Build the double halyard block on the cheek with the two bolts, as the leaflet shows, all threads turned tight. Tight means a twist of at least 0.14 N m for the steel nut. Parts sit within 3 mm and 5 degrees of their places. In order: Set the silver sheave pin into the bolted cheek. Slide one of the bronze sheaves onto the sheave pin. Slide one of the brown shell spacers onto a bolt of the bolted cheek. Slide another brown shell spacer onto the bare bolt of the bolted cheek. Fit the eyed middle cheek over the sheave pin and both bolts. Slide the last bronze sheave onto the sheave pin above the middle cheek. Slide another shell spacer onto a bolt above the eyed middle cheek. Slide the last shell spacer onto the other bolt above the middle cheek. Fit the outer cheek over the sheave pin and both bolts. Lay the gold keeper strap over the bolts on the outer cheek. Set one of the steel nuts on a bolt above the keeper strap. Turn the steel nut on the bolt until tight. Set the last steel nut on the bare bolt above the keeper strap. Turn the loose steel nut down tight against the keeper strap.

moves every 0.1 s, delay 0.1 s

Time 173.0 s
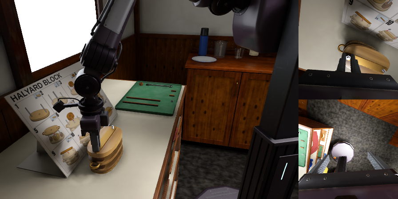C525 R643538565500600500598500518110e704456525 L461609385500600500494500600012e495484428

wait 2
L502500500501523500500e499503501
L502500500500546500500
L502500500500555500500
L502500499500555500500
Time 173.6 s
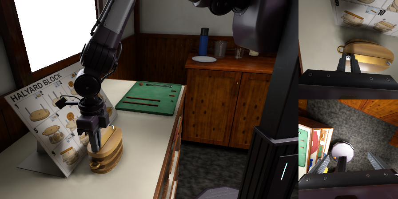C525 R643538565500600500598500518110e705456525 L461609385500600500537500593012e493486430

L502500499500555500500
L502500499500555500500
L502500499500555500500
L502500499500555500500
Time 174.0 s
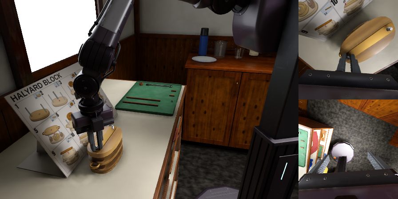C525 R643538565500600500598500518110e705456524 L461609385500600500594500535012e492490434

L502500499500555500500e497510507
L501500499500554500500e496514510
L501500499500554500500
L501500499500554500500
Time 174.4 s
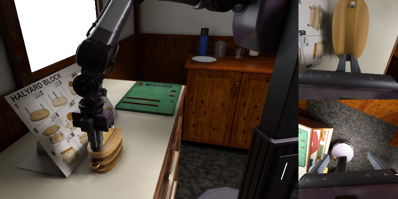C525 R643538565500600500598500518110e705456525 L461609385500600500589500454012e490495437

L501500499500555501500
L501500499501555501500
L501500499500554501500
L501500499500554500500
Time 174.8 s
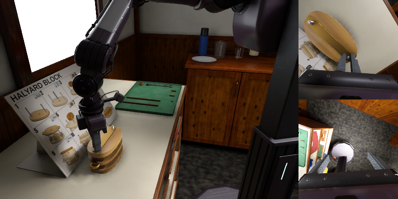C525 R643538565500600500598500518110e705456525 L461609385500600500535500407012e490495438

L501500499500554500500
L501500499500555500500
L501500500501555500500
L501500500501552501500
